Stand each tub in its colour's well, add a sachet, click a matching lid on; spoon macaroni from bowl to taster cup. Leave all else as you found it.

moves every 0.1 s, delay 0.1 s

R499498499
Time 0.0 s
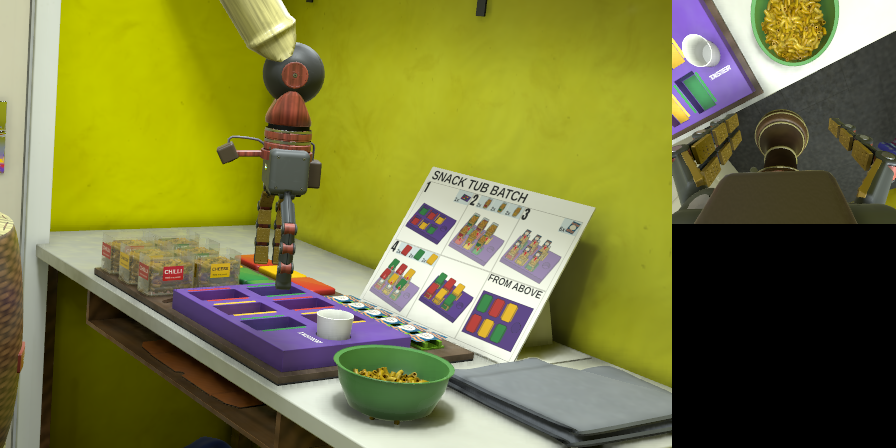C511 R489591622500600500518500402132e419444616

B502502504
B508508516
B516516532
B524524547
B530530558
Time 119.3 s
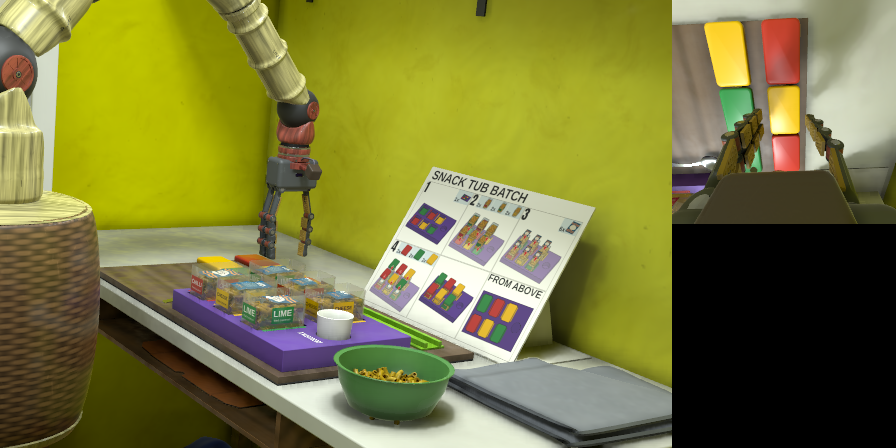C511 R487617793500600500582500557069e435482727

hold
R499509499
R498518501
R498524500
R499519501500500500477
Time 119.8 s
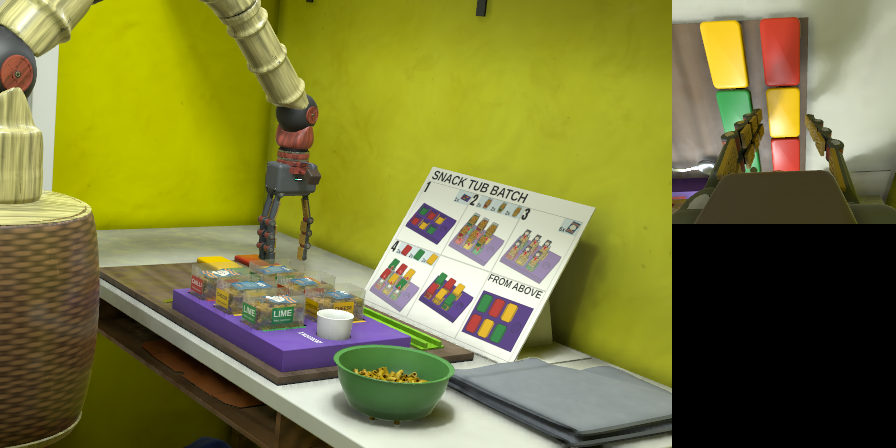C511 R486621794500600500582500557069e436484728

R499511499
R499503498
R500498498
hold
hold
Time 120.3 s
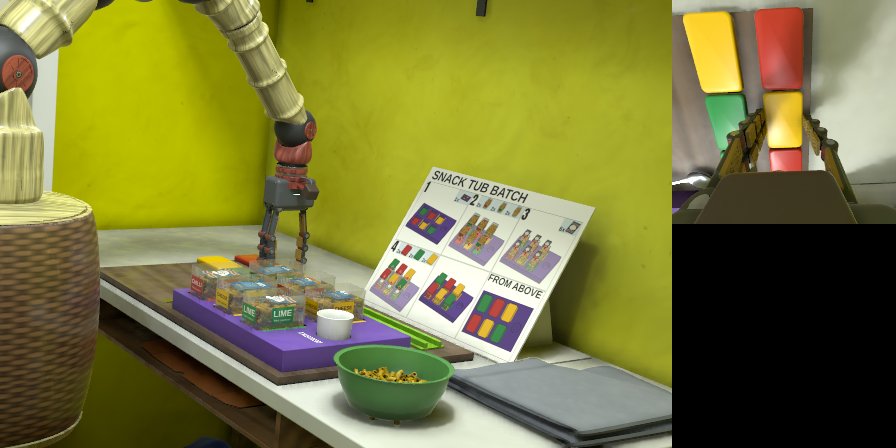C511 R486627794500600500582500557060e437488730

hold
hold
R500486498
R500473496500501500500
R503461487500505500500
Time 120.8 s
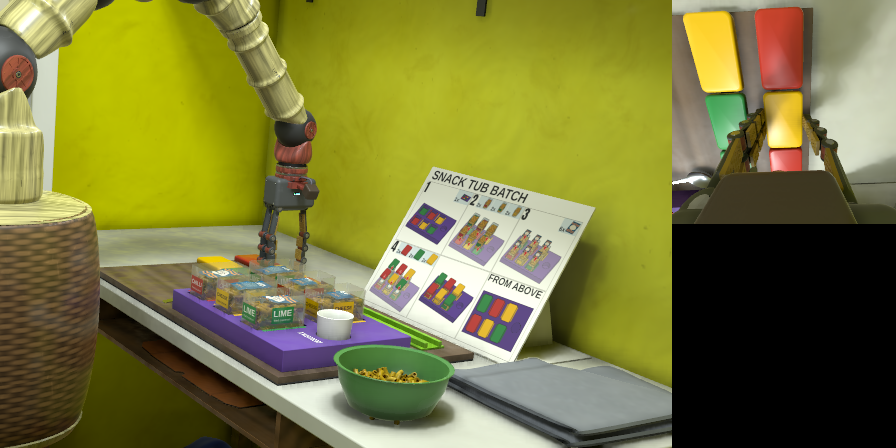C511 R486626794500600500582500557059e437488730

R505460475499510501500
R509465464499515502500
R511472458499518503500
R512478455499520503500
R512479456499520502500
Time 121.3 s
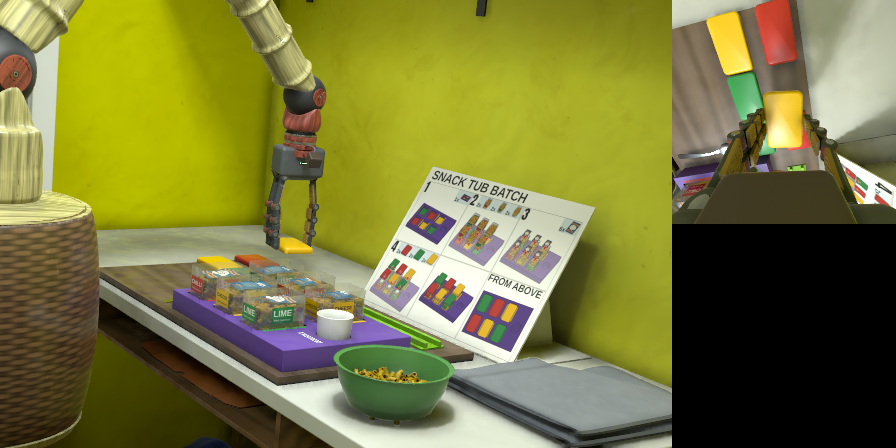C511 R489609781498600500592502540059e436473719

R511483456498520502500
R511487455498519502500
R512492455498519502500
R512495455499519502500
R512497455499520502500
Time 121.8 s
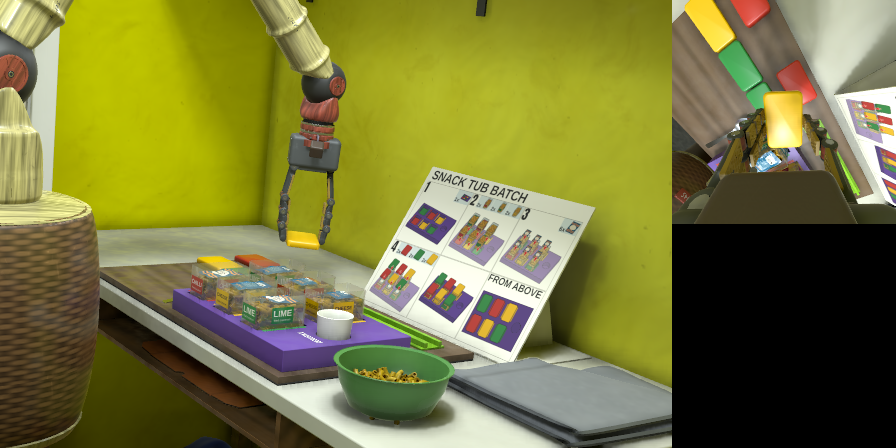C511 R496601759495600500600505506059e439464706

R512498455499520502500
R511498455499520503500
R511497455499519503500
R511497455498519502500
R512497455498519502500
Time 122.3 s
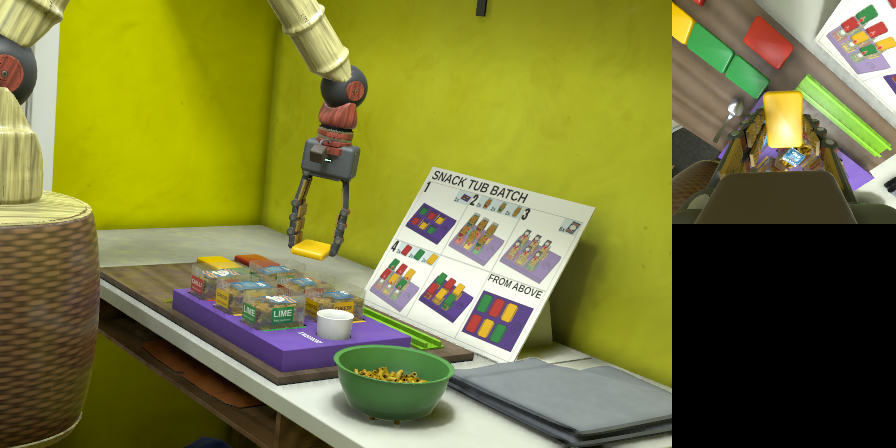C511 R502601737490600502595510471059e443460694

R511498455498519502500
R512497455499519502500
R512497456499520502500
R511498455499520502500
R511499455498519502500
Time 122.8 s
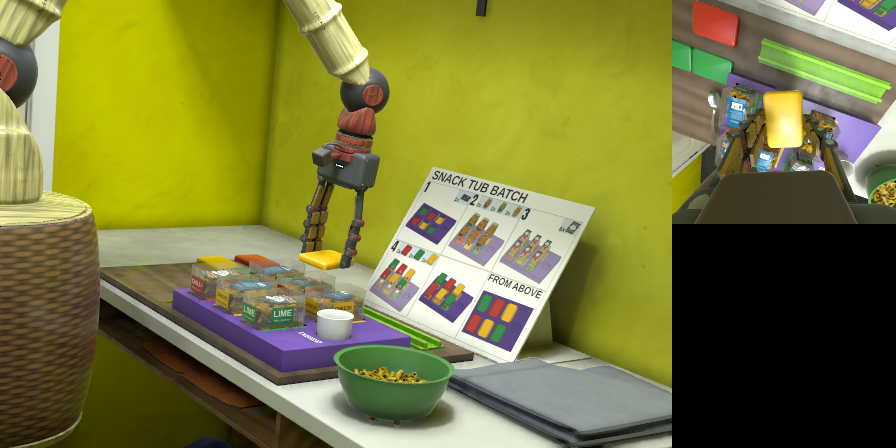C511 R508600714487599504580512441059e447458682

R511498457498518501500
R510498464499516501500
R507498472499513501500
R503498484499507501500
hold
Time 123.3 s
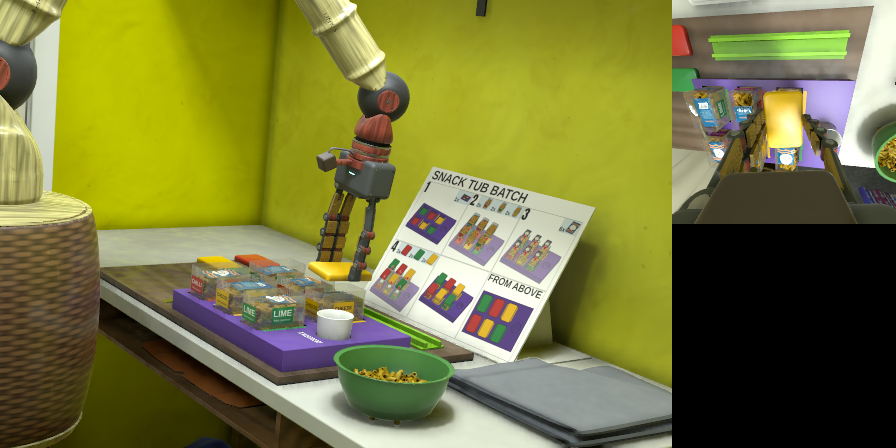C511 R513600695486599507558514420059e450458671

hold
hold
hold
hold
hold
R499499501
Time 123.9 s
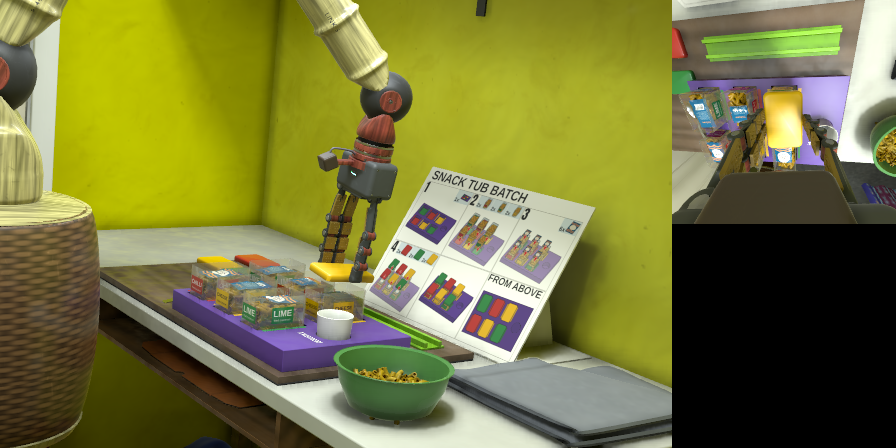C511 R514600693486599506556513418059e450458671

hold
hold
hold
R497503501500501499500
R497509501
R497512501
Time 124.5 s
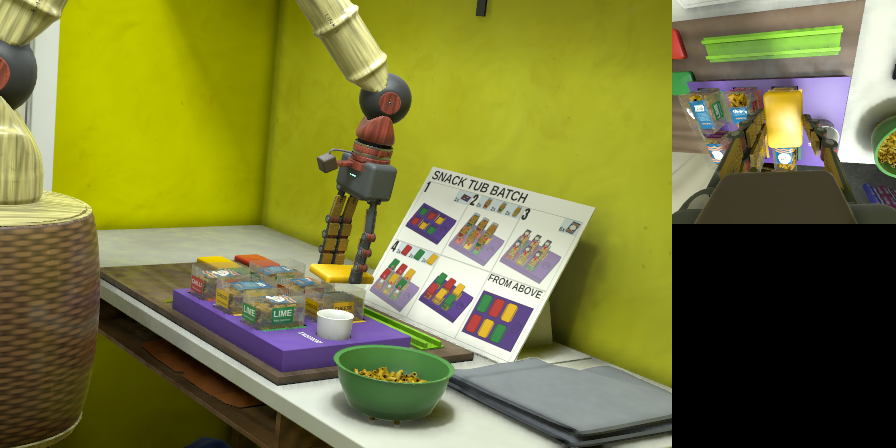C511 R513601694486599506556513418059e450458671

R498509501
R497504501
R495500500
R493498500
R493498501
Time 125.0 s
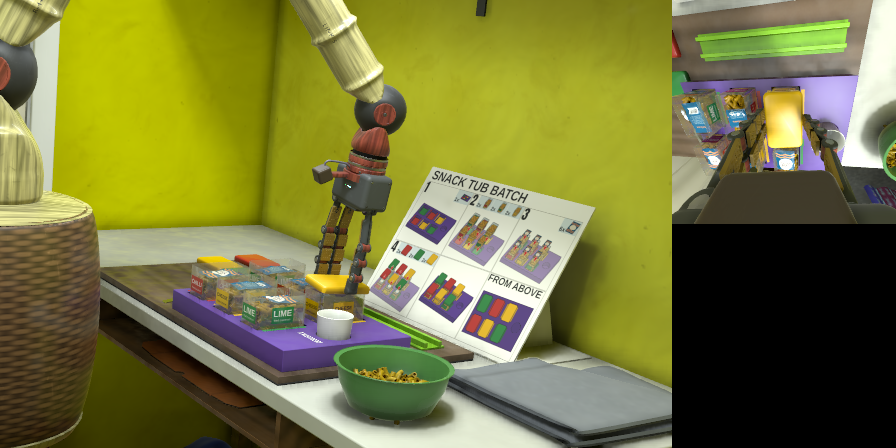C511 R512605694486599506556513418059e452460672

R494499501499500498500
R495501501498500496500
R495502500497500494500
R495502500497500494500
R495503501497500494500
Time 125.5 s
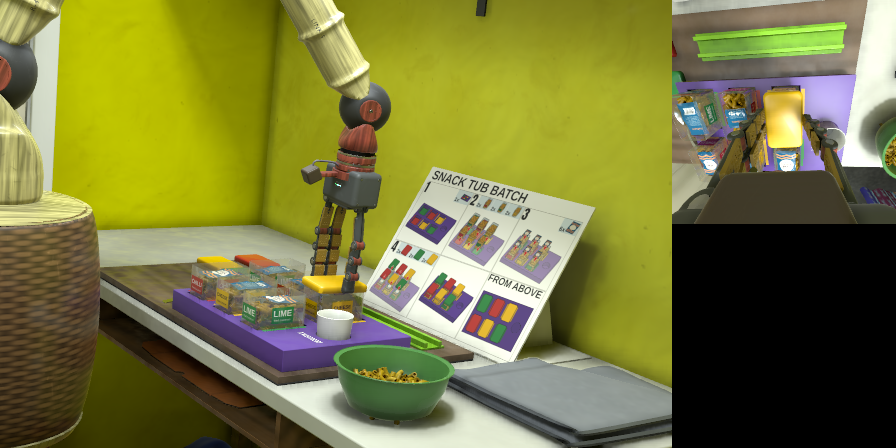C511 R511606695494600503556506418059e448458673

R496503501497500495500
R498505500498500497500
R500508499
R500511499
R499514499
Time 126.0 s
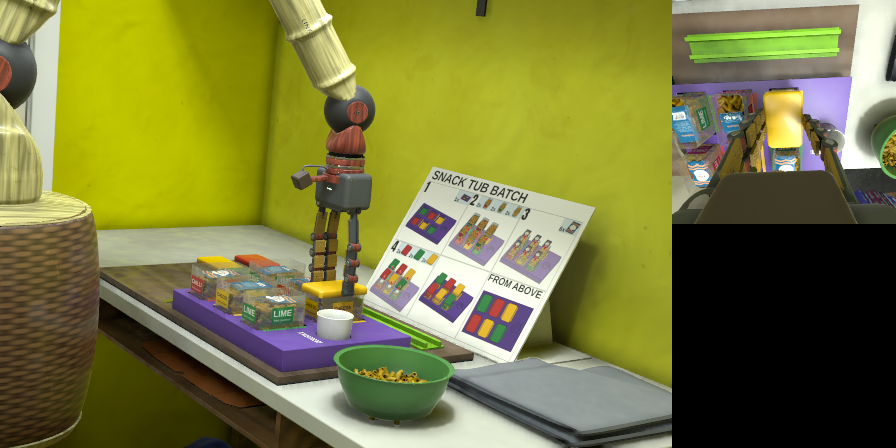C511 R511607695501600500557500418059e446457674

hold
hold
R498508499
R498502499
R498496499
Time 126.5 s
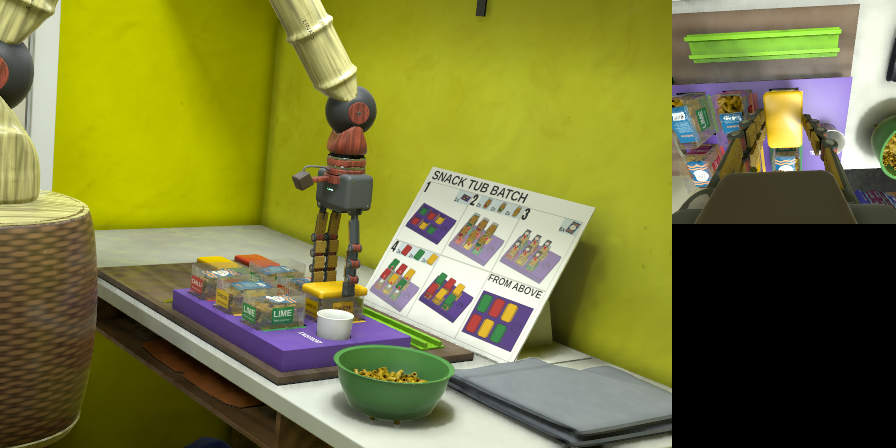C511 R511608695501600500557500418059e447458675

R498491499
R498490499
hold
hold
hold
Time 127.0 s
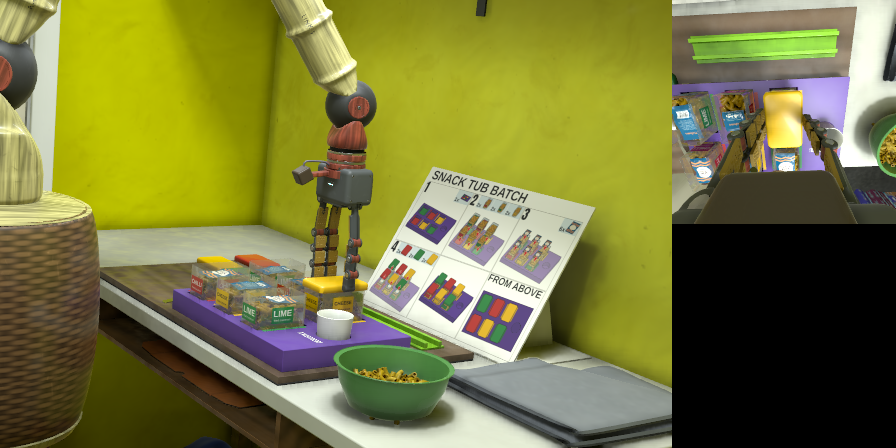C511 R511605695501600500557500418059e445456674

R499503500
R499508500
hold
hold
R499500499
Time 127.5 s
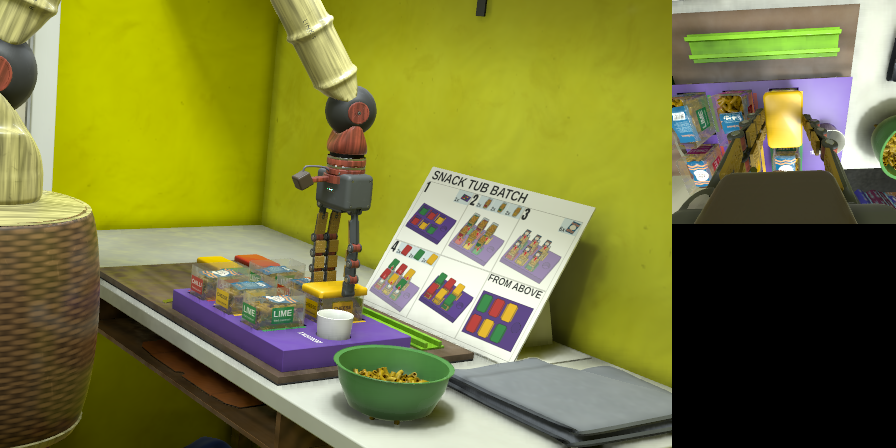C511 R511608695501600500557500418059e446457674

hold
R499500499500500500510
hold
hold
hold
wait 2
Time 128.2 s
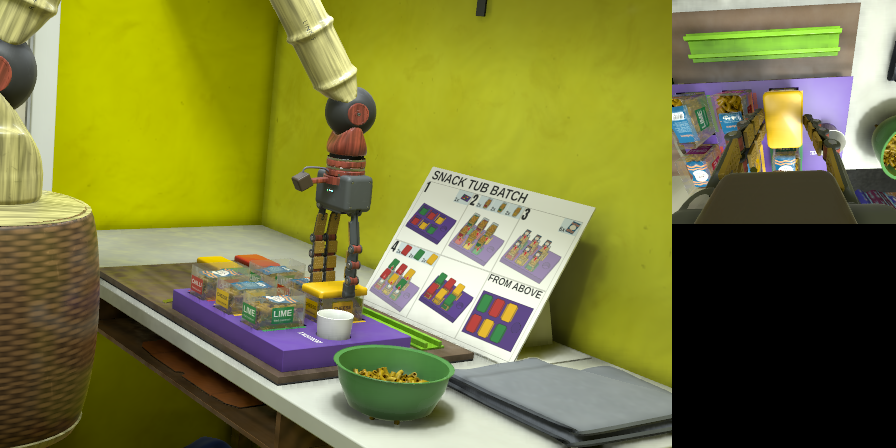C511 R511608695501600500557500418067e446457674

R498496500
R498486502500499500500
R497476505500497500500
R494475513500491500500
R489482521500485500500
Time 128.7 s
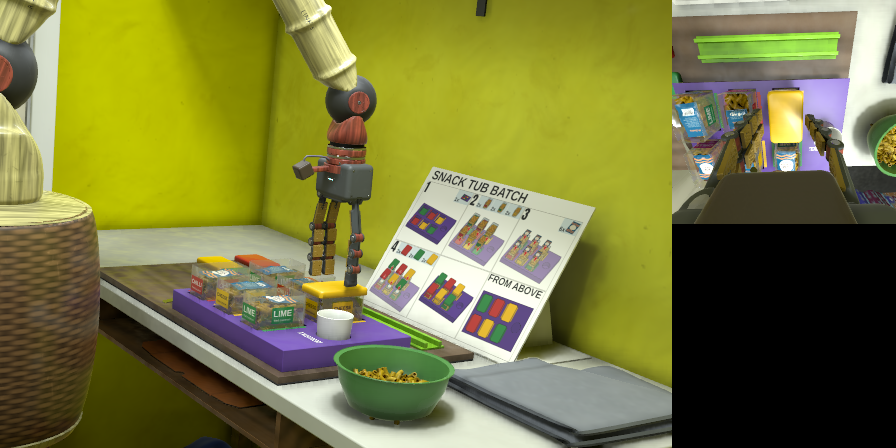C511 R510602696501600500559500419069e444455674

R488491527500481500500
R488497528500480500500
R487501528500480501500
R487501528500480500500
R487500527500480500500
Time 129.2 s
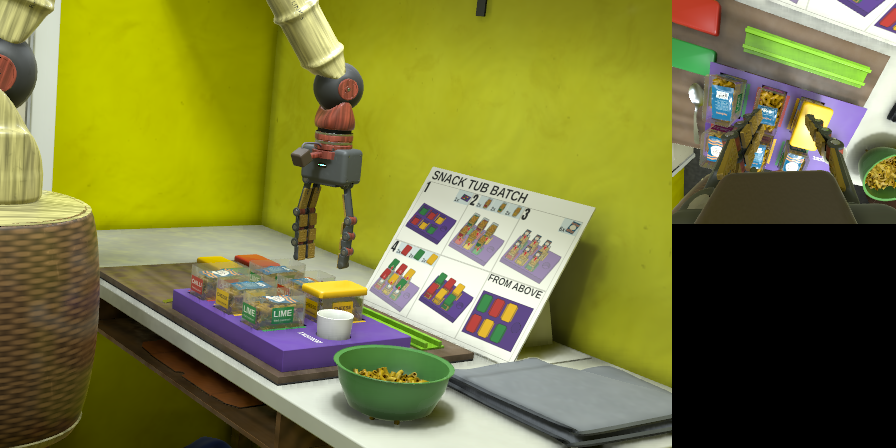C511 R504600710500600500582500443069e440453680

R487500527501480500500
R487500527501481500500
R488500527501481500500
R488500527500480500500
R488500528500480500500
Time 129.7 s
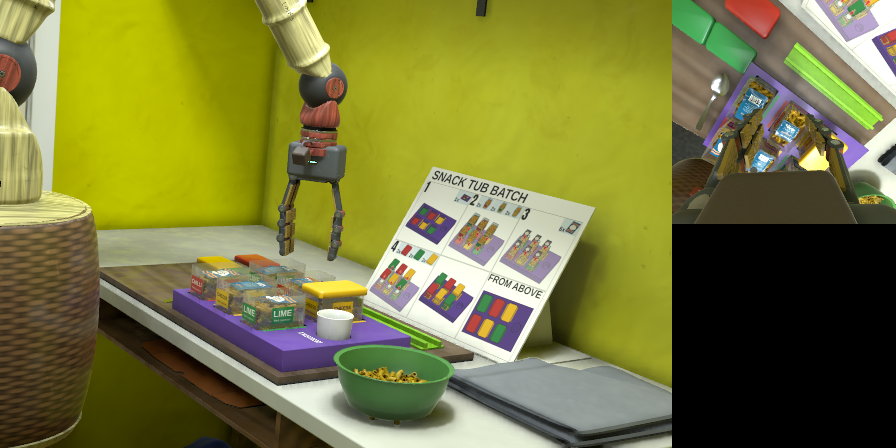C511 R498601724501600500597500475069e437453687

R487500528500480500500
R487500527501480500500
R488500526501480500500
R488500526501481500500
R488500527500481501500
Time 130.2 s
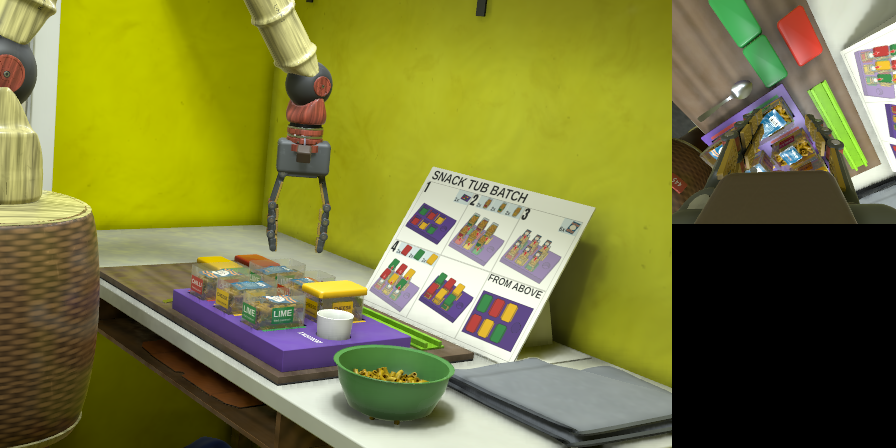C511 R492601739501600500599499511069e434455694

R488501527500480501500
R488504527501480500500
R488509526501481500500
R488519525501481500500
R489529523500483500500
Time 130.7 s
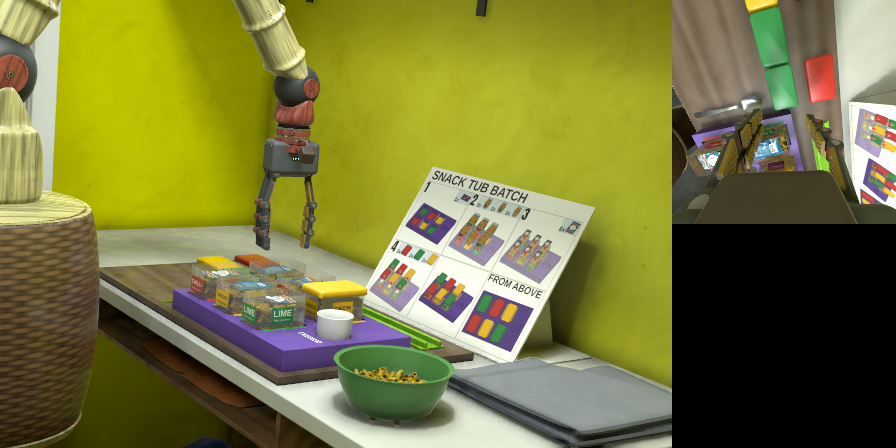C511 R486605753500600500590500544069e432458702

R491531518501486500500
R494525512501490500500
R497512505
hold
hold
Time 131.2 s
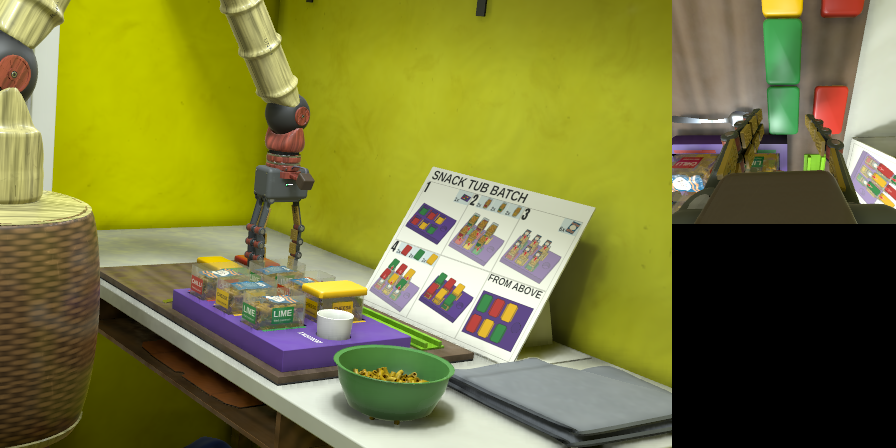C511 R483617761500600500580500560069e435468711

R499498498
R500499499
hold
R501499499
R501499498
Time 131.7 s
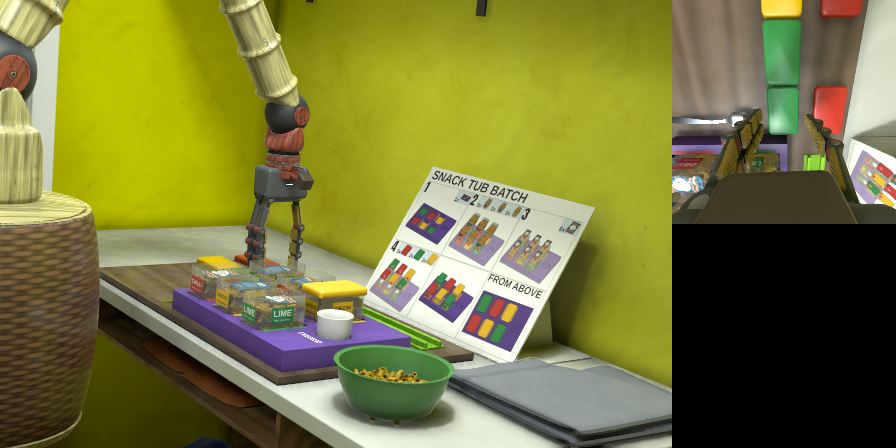C511 R483617761500600500580500559069e435468711

hold
hold
hold
R498508500500501500500
R497517501500503500500
R496522500
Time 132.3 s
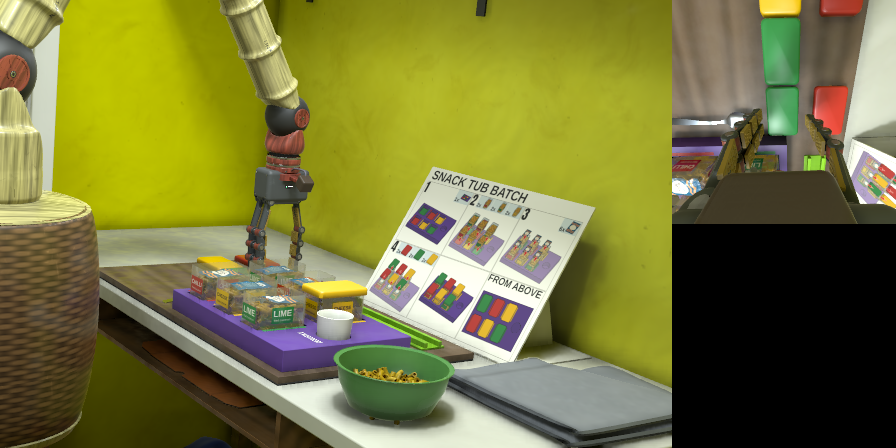C511 R483619761500600500581500559069e435468711

R498518500501502500477
R499511498
R499504498
R500499499
hold
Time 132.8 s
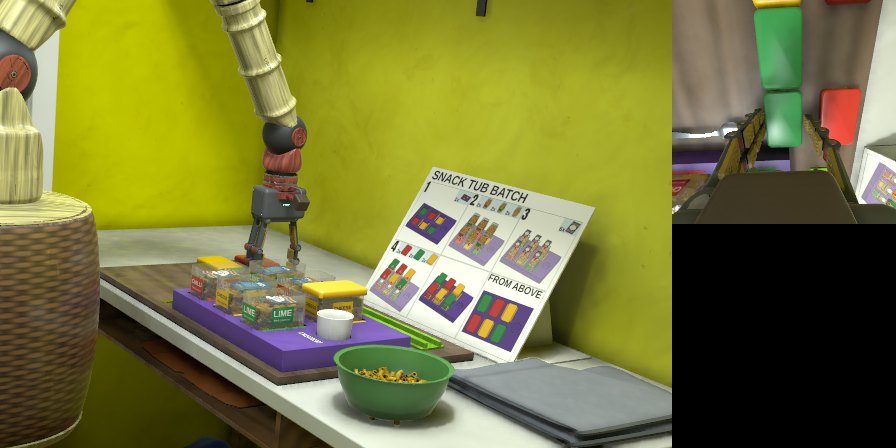C511 R482627761500600501582500557061e437474714

hold
hold
hold
R500486499
R500472499
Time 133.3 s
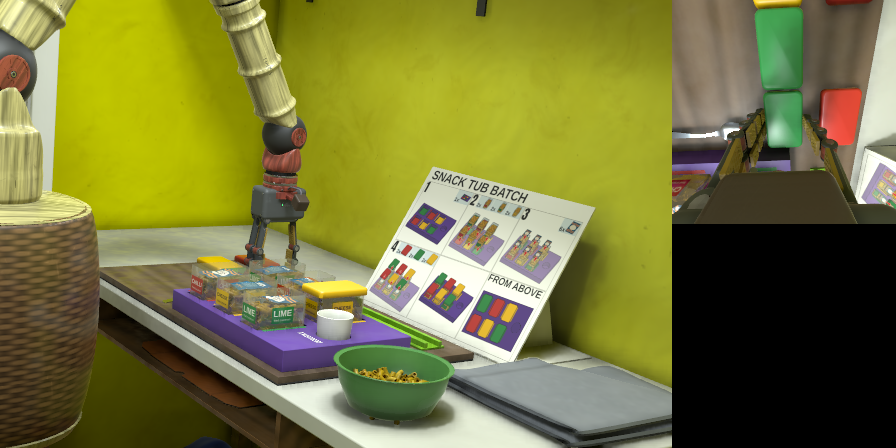C511 R482626761500600501582500557059e437474714

R500455499
R499449496
R501451490499504501500
R502462481499510502500
R503479471499515502500
